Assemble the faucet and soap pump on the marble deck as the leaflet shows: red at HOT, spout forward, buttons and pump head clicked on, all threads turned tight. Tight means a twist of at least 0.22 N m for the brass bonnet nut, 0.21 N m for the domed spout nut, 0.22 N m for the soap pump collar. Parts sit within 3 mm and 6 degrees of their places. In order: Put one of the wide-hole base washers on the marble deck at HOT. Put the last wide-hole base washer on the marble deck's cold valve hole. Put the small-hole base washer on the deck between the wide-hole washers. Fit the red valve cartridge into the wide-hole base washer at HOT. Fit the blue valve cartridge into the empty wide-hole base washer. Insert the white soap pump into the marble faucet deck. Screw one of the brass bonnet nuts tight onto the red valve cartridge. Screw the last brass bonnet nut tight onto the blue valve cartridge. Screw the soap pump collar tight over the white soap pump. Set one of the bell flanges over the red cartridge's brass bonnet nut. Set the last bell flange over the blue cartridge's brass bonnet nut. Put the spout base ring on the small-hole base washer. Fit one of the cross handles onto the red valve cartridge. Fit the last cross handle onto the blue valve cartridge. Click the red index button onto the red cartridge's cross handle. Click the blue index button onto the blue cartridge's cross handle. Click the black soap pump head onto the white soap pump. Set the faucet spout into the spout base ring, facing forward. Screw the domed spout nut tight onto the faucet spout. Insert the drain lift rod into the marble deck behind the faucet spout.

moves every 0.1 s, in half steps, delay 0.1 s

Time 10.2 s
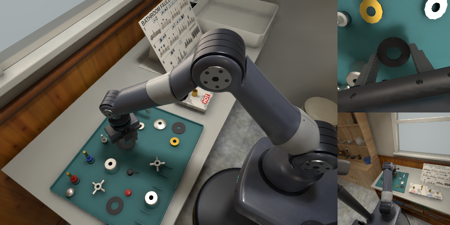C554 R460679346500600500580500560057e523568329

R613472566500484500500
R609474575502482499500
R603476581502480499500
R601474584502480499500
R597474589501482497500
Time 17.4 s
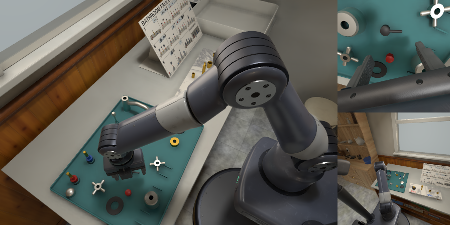C554 R463672307501600501598499520078e529559309

R448530419498518501500
R469538451
R489536481
R498522497
hold
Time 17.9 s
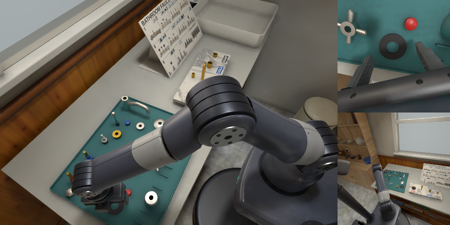C554 R451681290501600501600499508078e519571300

hold
R503498501
hold
hold
R504498502
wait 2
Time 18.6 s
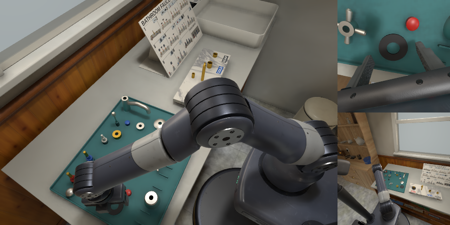C554 R451682290500600500600500508078e519571300

R503498501
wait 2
R502514499
R501528497500502500500
R499528498
R500518500
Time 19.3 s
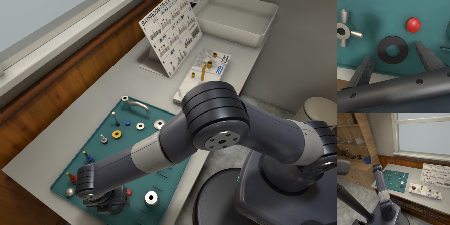C554 R451686289501600500600499507078e518573300

R501510502
hold
R502498499
hold
hold
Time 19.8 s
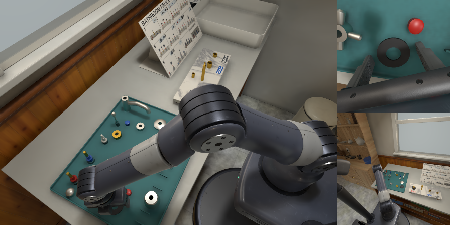C554 R451688289500600500600500507078e517575300

hold
R501498502500500500460
R501498502500500500460
R503498501498500501460
R503498501498500501460
R503498501501500502460
R503498501501500502490
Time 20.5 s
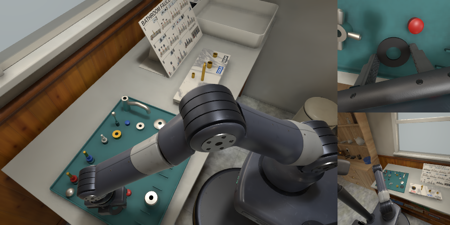C554 R451688289500600500600500507057e517575300

R503488501500500500490
R505468504500500500490
R518446519500496500500
R540432544500492500500
R558436568500490500500
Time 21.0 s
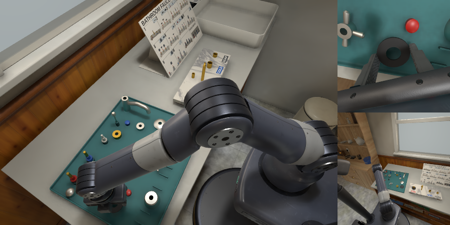C554 R453682291500600500600500508057e520570301

R572456587500488500500
R579470598501484497500
R581476601501484497500
R579478602502484499500
R577478603502482499500
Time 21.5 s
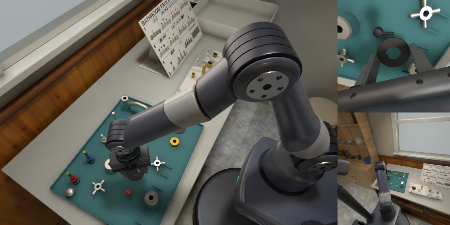C554 R471670314500600500598500521057e535554313

R575476604500482500500
R576476606500482500500
R575478607502482499500
R572478606502480499500
R570478607502480499500
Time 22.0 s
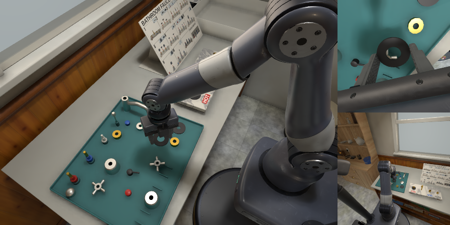C554 R491664342500600499593501537057e550545325

R568478608502480499500
R567478609502480499500
R565476610502480499500
R564476613502480499500
R563476614502480499500
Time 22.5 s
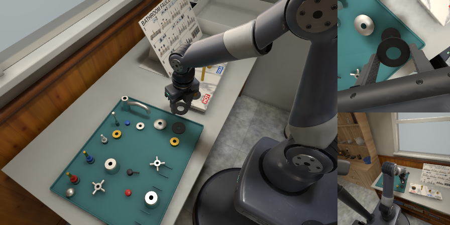C554 R510658372500600499584501554057e562542334

R560476613503480501500
R561478615502480499500
R558478614502482499500
R556478615502482499500
R555476616502482499500
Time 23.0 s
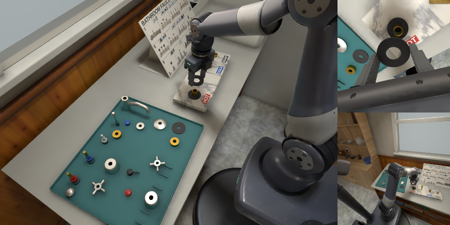C554 R526651402500600499573501568057e568544346

R555476616502482499500
R553478617502482499500
R553478617502482499500
R549500610502484499500
R542536598503486501500
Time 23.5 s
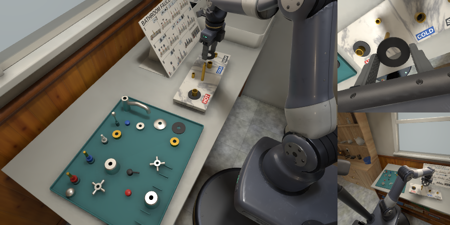C554 R541645435500600499560500580057e571552362

R529572573501486502500
R514598536500488500500
R503596510502492499500
R499572498
R499540498
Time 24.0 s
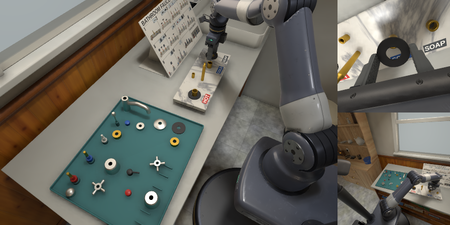C554 R548665450500600499550501586057e571566378

hold
hold
R501498497
hold
R499500498
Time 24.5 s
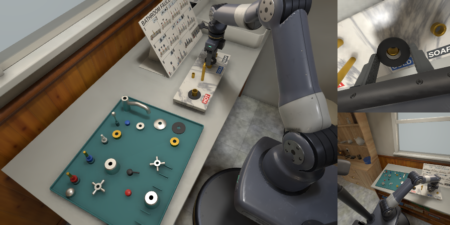C554 R548670450500600500550500586057e570568380

R498502497
R500506496499500498500
R501508497
R499510498
R499510498
R501510497
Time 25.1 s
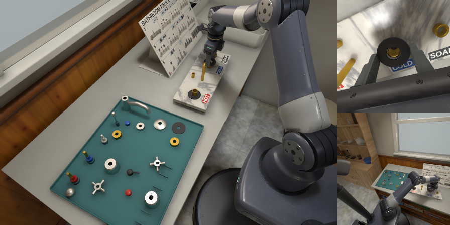C554 R548672450501600499550500586057e570569381

R502510499
R502512499
R502510499
R501508497
R499510498
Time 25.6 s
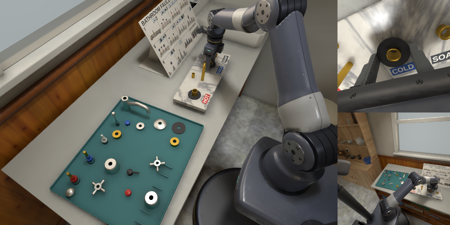C554 R548675450501600499550500586057e569570382

R499510498
R502510499
R502510499
R502510499
R501508497
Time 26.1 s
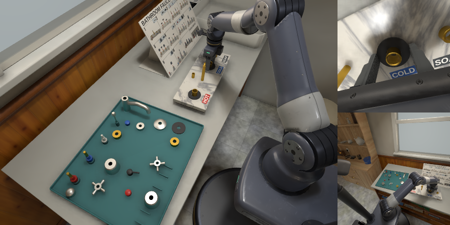C554 R548678450501600499550500586057e569572383

R501504497
hold
hold
R499502498500500500515
hold
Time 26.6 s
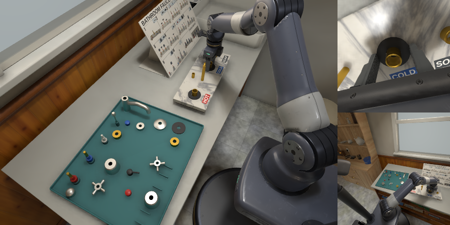C554 R548679450501600500550500586057e569572383

hold
R502500499
R502496499
R502480499
R501458497
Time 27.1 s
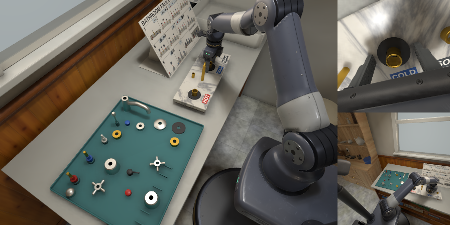C554 R548679450501600499550500586072e569572383

R503440494500498500500
R507432480499492498506
R514438445496480493500
R518452408496470489500
R512476386496464486500
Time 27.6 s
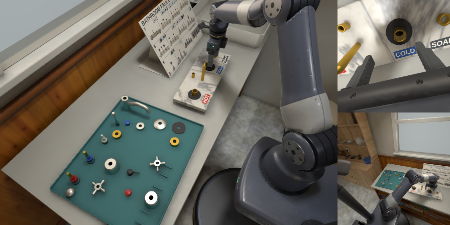C554 R550664442504600498541500591078e571563375

R501496379495460484500
R486508378494456482500
R472510382496454481500
R459510387499452482500
R449508393499452482500
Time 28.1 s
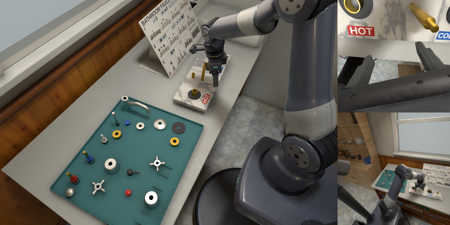C554 R546663410520598501502499600078e567549356

R438508399500454481500
R431510406503454482500
R427508411504454484500
R421508414505454485500
R420512419506458487500
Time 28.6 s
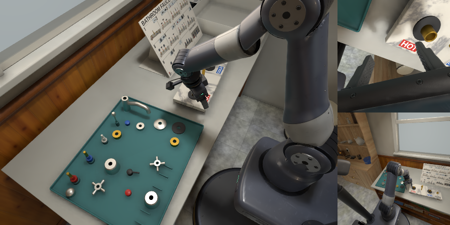C554 R527666384534593516458499591078e555547342

R419520425506460487500
R429542439507466489500
R448560454507472491500
R471558475502484496500
R490542492
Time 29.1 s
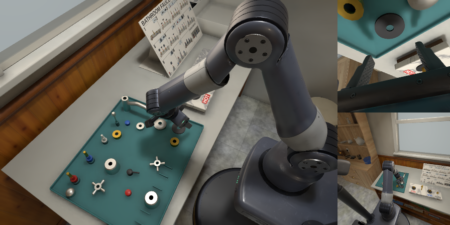C554 R509676366535587534431500572078e537555331

R501522502
hold
hold
R503500501
R501512502
